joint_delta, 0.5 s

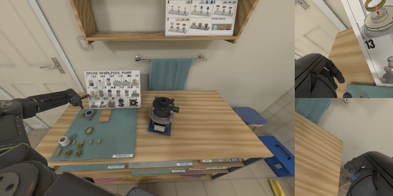R joints 26 107 -4 119 98 -69 29, 419 -383 383, 0 0 -100, 100 0 0, 81, tips 13 -10 103, 18 89 104, 3 90 105, -11 90 102, -24 88 86. L joints 84 77 -115 69 59 -43 76, 467 662 59, 0 0 -100, -49 -87 0, 10, tips 14 -23 90, 15 -55 92, 6 -37 62, -8 -34 55, -18 -33 50. Torso joints 716. Base. Head 18 42. Camera 132 27 613, 71 23 -67, 31 -95 0

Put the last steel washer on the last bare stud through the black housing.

R499500501500500500500500 L465478492476497532528501t500500500i500500500m500501501r500500500l500500500 B500500500
